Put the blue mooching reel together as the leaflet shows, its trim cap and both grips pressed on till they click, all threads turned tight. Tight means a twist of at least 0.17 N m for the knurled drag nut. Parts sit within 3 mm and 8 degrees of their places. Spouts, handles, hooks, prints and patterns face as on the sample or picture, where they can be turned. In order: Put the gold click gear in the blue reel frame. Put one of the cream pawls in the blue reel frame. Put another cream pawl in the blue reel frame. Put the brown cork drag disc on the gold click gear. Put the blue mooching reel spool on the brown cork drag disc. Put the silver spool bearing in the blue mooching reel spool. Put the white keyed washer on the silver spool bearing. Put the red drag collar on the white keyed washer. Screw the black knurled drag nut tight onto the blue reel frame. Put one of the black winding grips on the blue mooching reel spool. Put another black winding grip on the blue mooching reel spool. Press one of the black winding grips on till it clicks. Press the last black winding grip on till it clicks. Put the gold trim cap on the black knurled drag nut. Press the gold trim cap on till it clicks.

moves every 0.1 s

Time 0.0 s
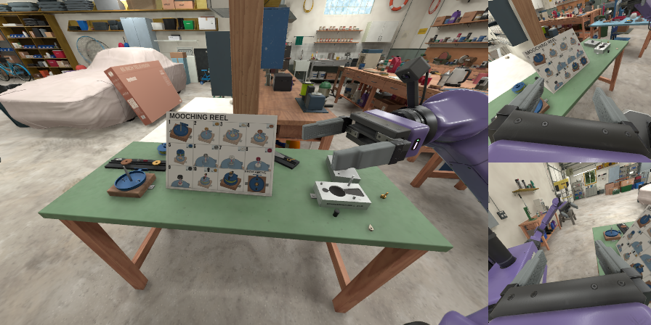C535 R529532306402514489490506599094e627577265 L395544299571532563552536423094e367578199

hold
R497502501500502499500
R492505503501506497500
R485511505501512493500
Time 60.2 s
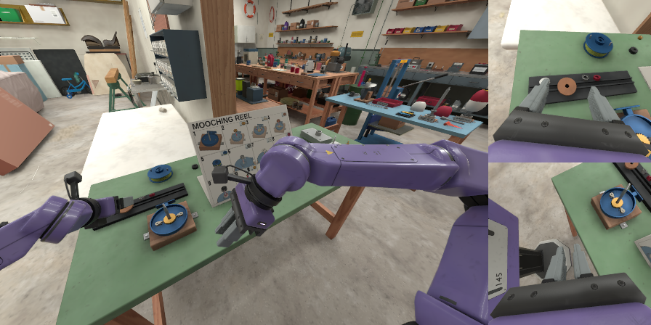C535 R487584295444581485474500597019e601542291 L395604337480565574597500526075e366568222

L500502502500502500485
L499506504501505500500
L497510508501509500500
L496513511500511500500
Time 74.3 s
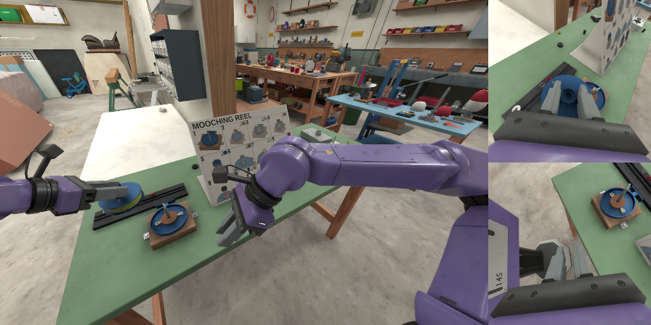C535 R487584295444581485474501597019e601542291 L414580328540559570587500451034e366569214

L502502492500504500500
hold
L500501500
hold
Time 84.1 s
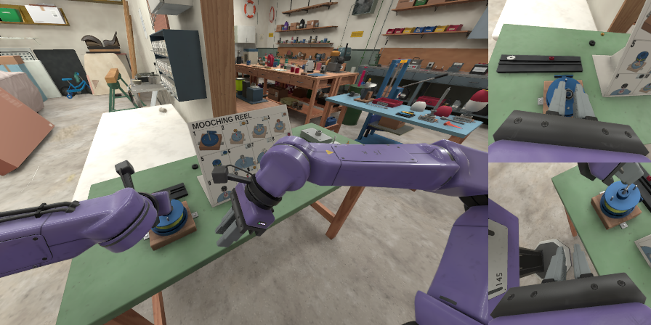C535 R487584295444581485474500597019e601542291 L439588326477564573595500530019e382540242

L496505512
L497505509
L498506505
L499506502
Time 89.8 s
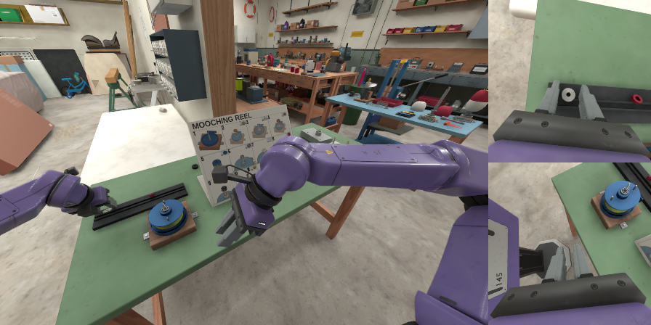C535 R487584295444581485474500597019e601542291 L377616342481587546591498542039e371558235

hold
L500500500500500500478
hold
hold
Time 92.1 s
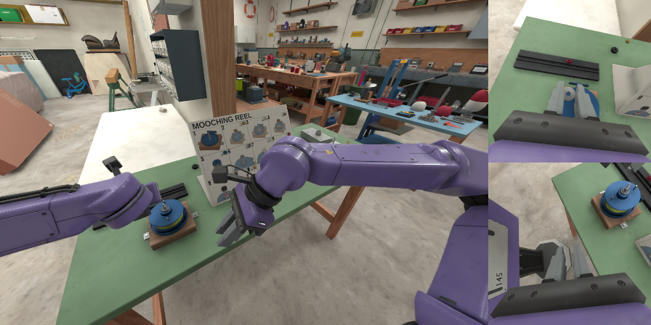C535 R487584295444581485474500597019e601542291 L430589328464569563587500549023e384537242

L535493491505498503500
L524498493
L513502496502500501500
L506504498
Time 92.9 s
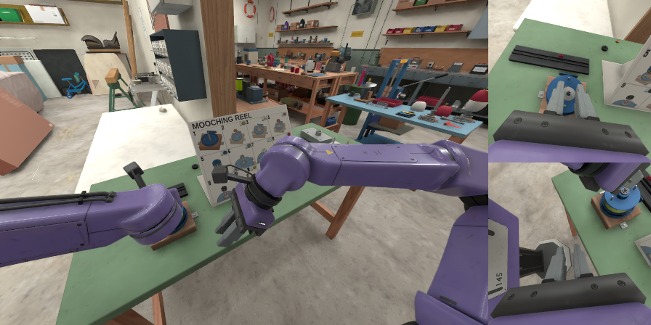C535 R487584295444581485474500597019e601542291 L440588325461564566586500550023e392532247

L494503508499500500500
L493505511
L494505510
L496505508
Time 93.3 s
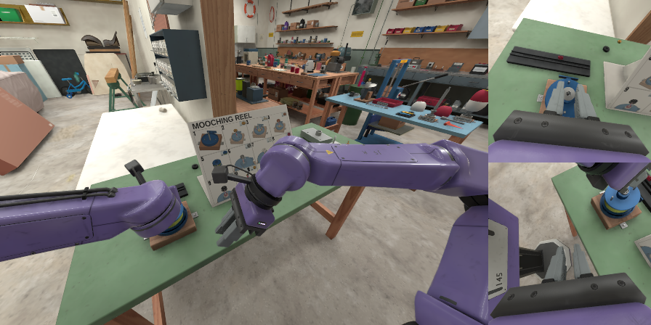C535 R487584295444581485474500597019e601542291 L438590328461565566586500550023e391533248

L498505505
L499507502
L499508501
L499511500
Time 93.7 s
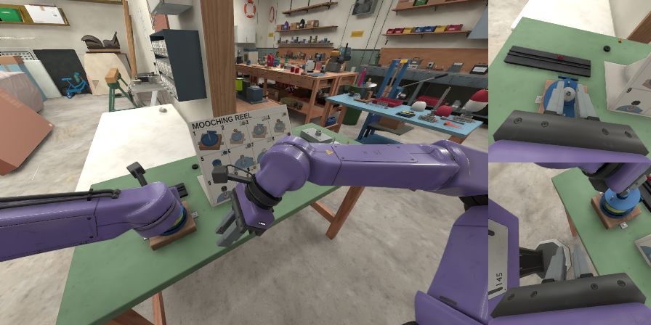C535 R487584295444581485474500597019e601542291 L438592330461565566586500550023e391534249

L500513500
L500513499
L500511500
L500508500
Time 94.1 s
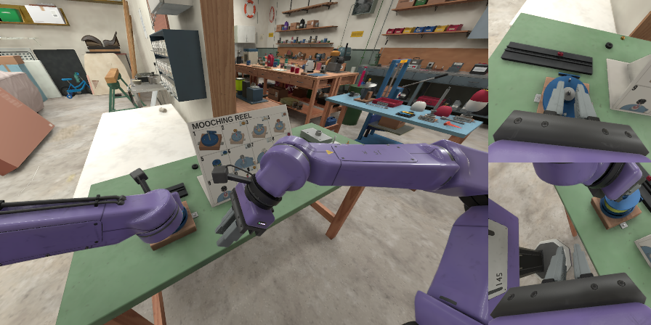C535 R487584295443581485474500597019e601542291 L438597329462565566586500550023e391535251

hold
L499503500
hold
hold
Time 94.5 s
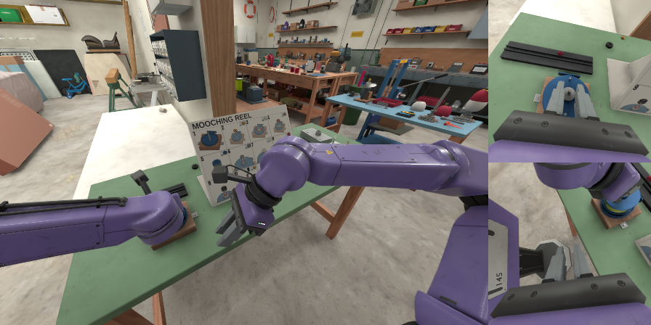C535 R487584295443581485474500597019e601542291 L438597329461564566586500550023e391535251

hold
L499502500500500500512
hold
hold
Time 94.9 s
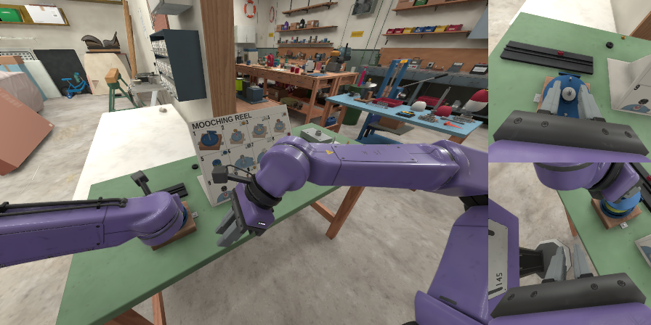C535 R487584295444581485474500597019e601542291 L438598329461564566586500550035e391536251

hold
L501499500
L502494498
L502488497499500499500
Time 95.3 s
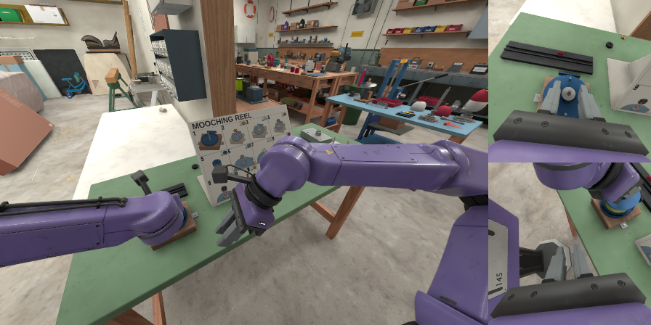C535 R487584295444581485474500597019e601542291 L438597329461564566586500550035e391535251

L499479498498500498500
L493475502496500496515
L481483514491501493500
L469495527487502490500
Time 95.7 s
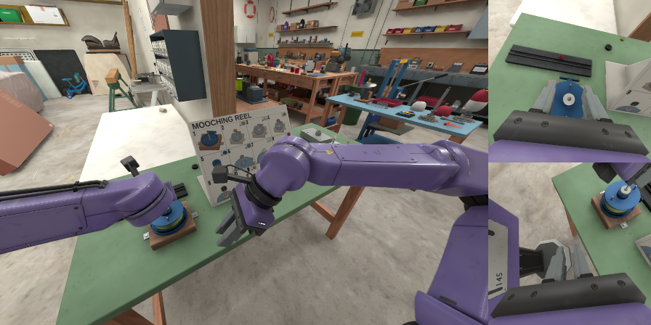C535 R487584295443581485474500597019e600542291 L436590330464569563587499550050e388535248

L461507537485503489500
L459512540485502488500
L459514539486502489500
L461515537486502489500
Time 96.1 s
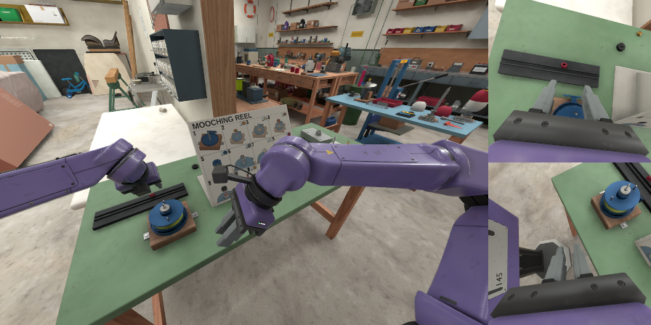C535 R487584295444581485475500597019e601542291 L422593343477584549587496548050e384543249

L465516534488502490500
L470516530490502492500
L479516522493501494500
L487515515496501497500
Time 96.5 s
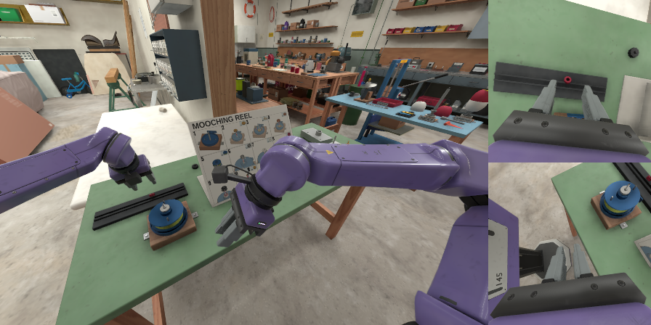C535 R487584295444581485475500597019e601542291 L411600355488592537588493547050e386548256

L495511507
L498507503
L500503501500500500500
L500502500
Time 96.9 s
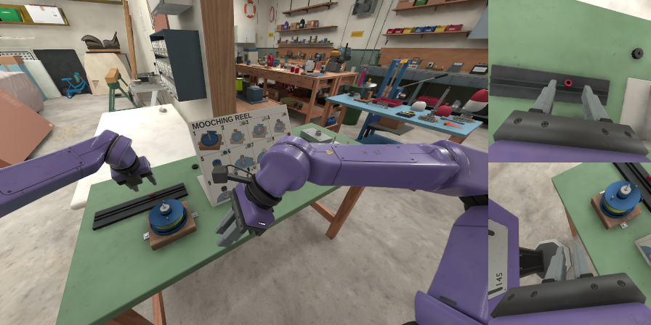C535 R487584295444581485474500597019e601542291 L410602356488593536588493547050e386550258

L500500500
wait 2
L499505502500500500481
L498512504501501499500
L497521507501502499500
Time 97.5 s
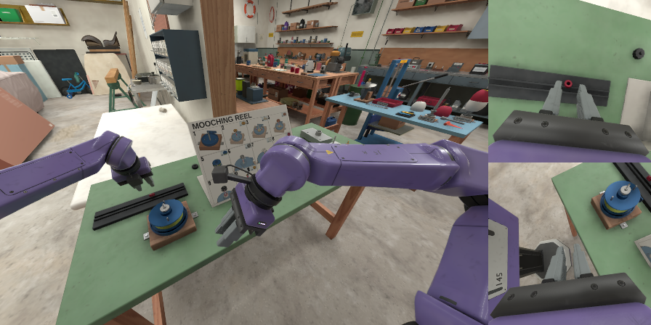C535 R487584295444581485474500597019e601542291 L409603356488593536588493547031e386551258

L497526509501503498500
L497526509
L498522507
L498516505501501499500
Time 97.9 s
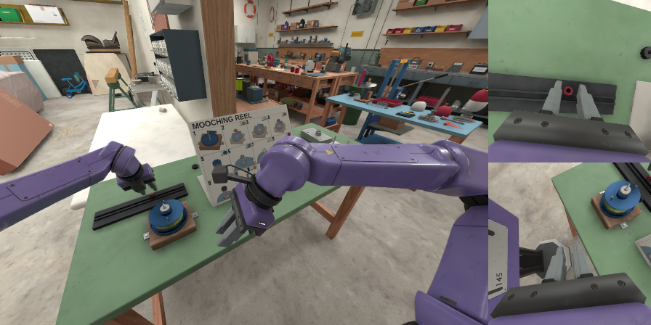C535 R487584295444581485474500597019e601542291 L408612359491592537589491544031e386555260

L499511503
L500506501
L500503500500500500500
hold
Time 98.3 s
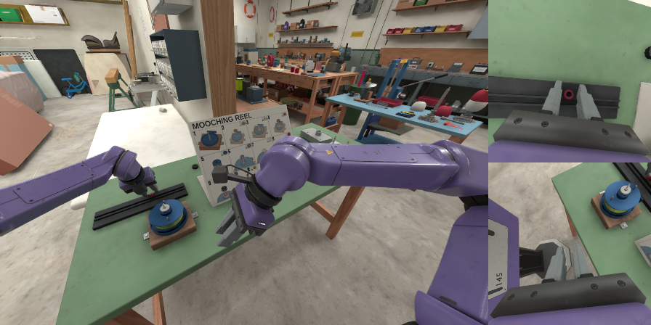C535 R487584295444581485474500597019e601542291 L408616360492592538590490543031e385557261

hold
L500500500500500500482
hold
hold
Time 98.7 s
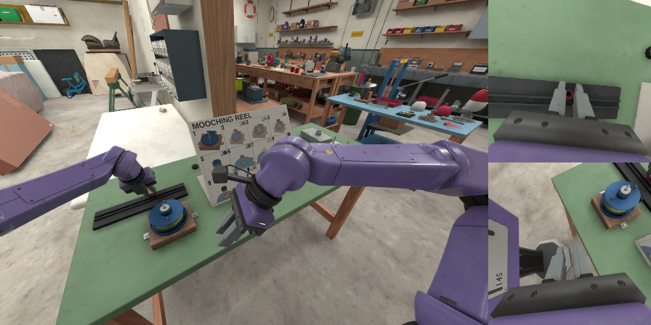C535 R487584295444581485474500597019e601542291 L408616360492592538589490544018e385557261

hold
hold
L500500500500500500492
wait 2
L500494500
L501487499
L504477497501500501500
L508471492503501502500
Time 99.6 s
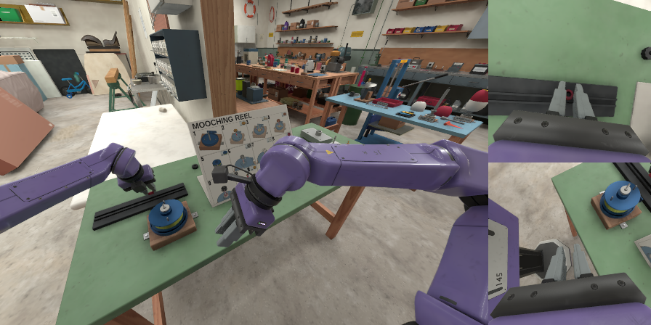C535 R487584295444581485474500597019e601542291 L408612360492592538589490543018e386555260

L516468482506502505500
L523468473509503507500
L530471466511503508500
L533473463512503508500
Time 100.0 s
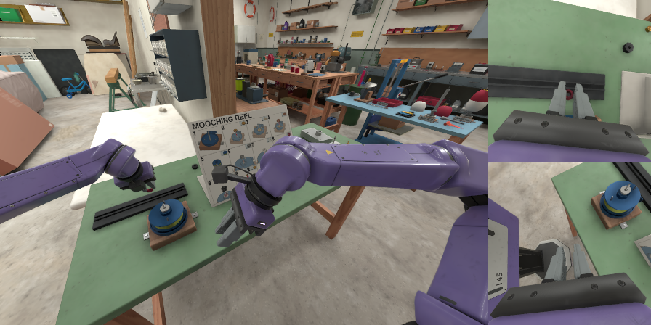C535 R487584295444581485474501597019e601542291 L414602354487588545591492541018e383549253

L534476462512503508500
L535478461513503509500
L535478461513503509500
L535479462513503508500
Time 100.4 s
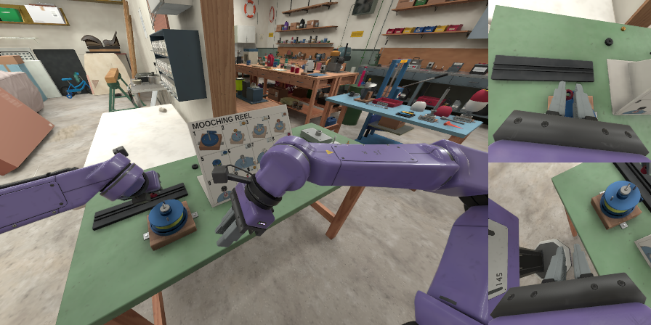C535 R487584295444581485474501597019e601542291 L426594340481578559593496536018e381543244

L532481465512503507500
L528486469510503506500
L522492476508503505500
L516497483506502504500
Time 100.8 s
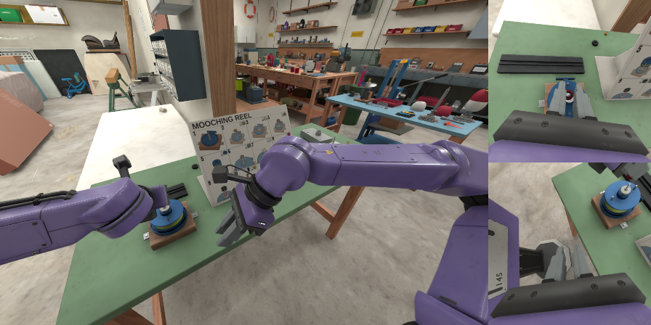C535 R487584295444581485474500597019e601542291 L437587327477566571595499532018e382539241

L509501491
L504503496
hold
hold
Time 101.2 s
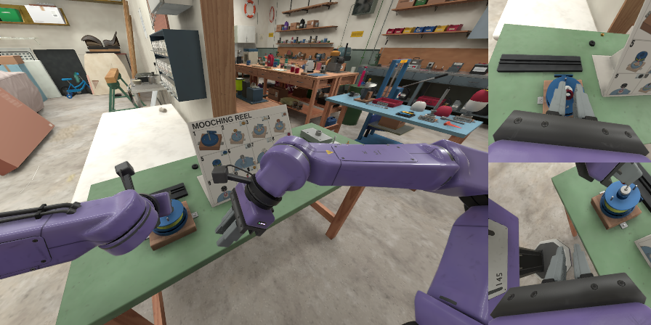C535 R487584295444581485474500597019e601542291 L440588325476563574595500531018e383538241

hold
hold
L498501505
L496503510
L495505513
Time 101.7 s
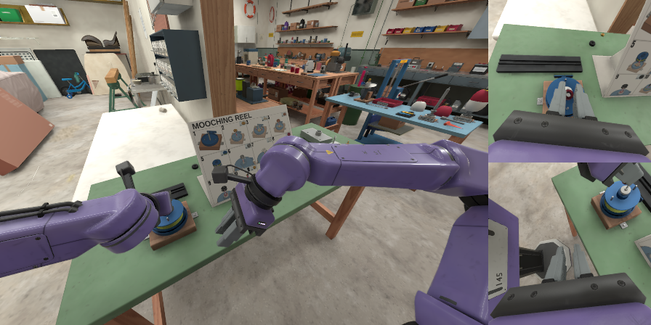C535 R487584295444581485474500597019e601542291 L439588326476563574595500531018e383538241

L496505512
L497505508
L498505505
L499506502
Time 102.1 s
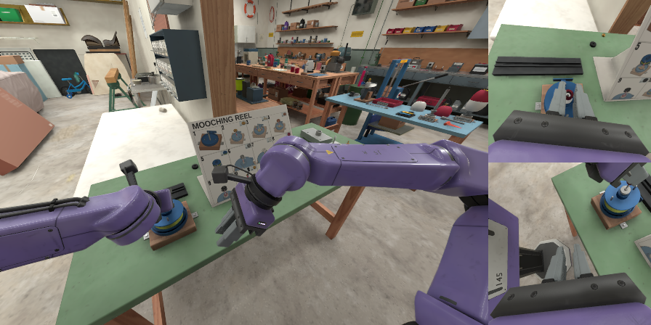C535 R487584295444581485474500597019e601542291 L438590330476564573595500531018e383539243

L500507501
L500510500
L500512500
L500511500
